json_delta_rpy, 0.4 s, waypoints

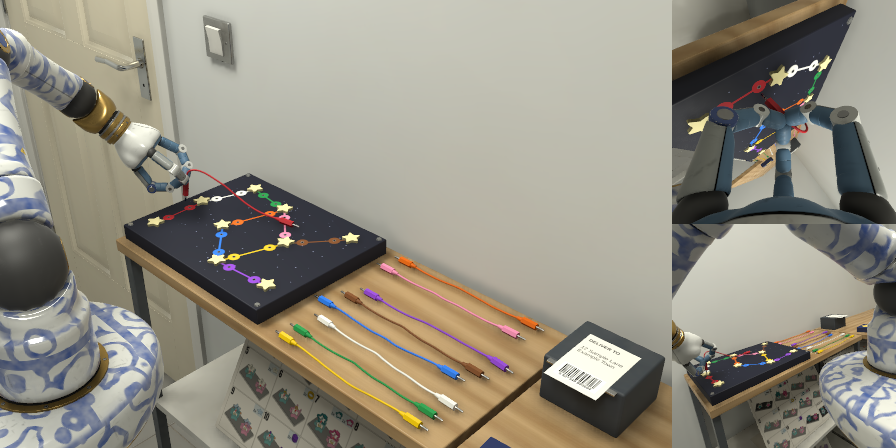R 504 316 85, 52 -49 -70, 54 -45 72, 1, tips 0 -7 129, 8 4 132, -8 4 133. Base. Camera -247 -901 788, 59 63 -50, 72 -69 -2

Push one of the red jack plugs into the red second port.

{"arm": {"position": {"x": 5.8, "y": -5.5, "z": -6.0}, "grip": 0.00, "thumb": {"thumb_x": 0.0, "thumb_y": 2.3, "thumb_z": -1.7}, "index": {"index_x": -10.2, "index_y": -5.7, "index_z": -8.7}, "middle": {"middle_x": 10.6, "middle_y": -5.5, "middle_z": -8.7}}, "base": {"forward": 0.1, "left": 0.1, "turn_left": 0.0}}
